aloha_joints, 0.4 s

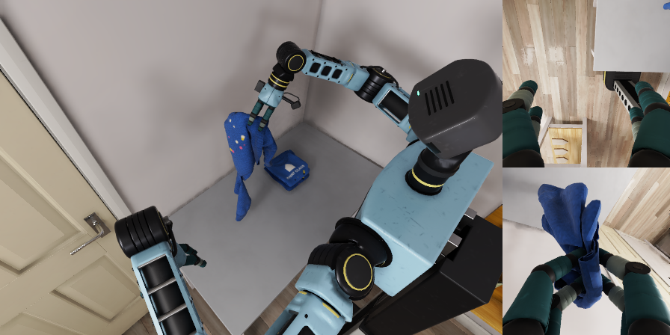R joints 92 24 -67 86 93 -87 -54, 530 0 570, 17 42 -89, -47 83 30, 3, tips 18 -6 132, 19 14 132, -19 18 131, -19 -2 130. L joints -58 79 83 115 -85 114 -75, 330 466 519, 0 0 -100, 0 -100 0, 112, tips 19 66 131, 19 -66 131, -19 -66 131, -19 66 131. Torso joints 939. Base. Camera 52 480 1146, 47 -44 -76, -70 -72 -2
[-1.016, 1.384, 1.449, 2.000, -1.482, 1.998, -1.303, 1.00, 0.019, 0.066, 0.131, 0.019, -0.066, 0.131, -0.019, -0.066, 0.131, -0.019, 0.066, 0.131, 1.605, 0.424, -1.177, 1.493, 1.616, -1.513, -0.948, 0.03, 0.018, -0.006, 0.132, 0.019, 0.014, 0.132, -0.019, 0.018, 0.131, -0.019, -0.002, 0.130, 0.939, 0.000, 0.000, 0.000]

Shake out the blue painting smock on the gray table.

[-1.016, 1.385, 1.448, 1.999, -1.482, 1.997, -1.302, 1.00, 0.019, 0.066, 0.131, 0.019, -0.066, 0.131, -0.019, -0.066, 0.131, -0.019, 0.066, 0.131, 1.605, 0.425, -1.177, 1.492, 1.616, -1.512, -0.950, 0.00, 0.018, 0.018, 0.117, 0.019, -0.023, 0.110, -0.019, -0.013, 0.114, -0.019, 0.025, 0.110, 0.939, 0.000, 0.000, 0.000]
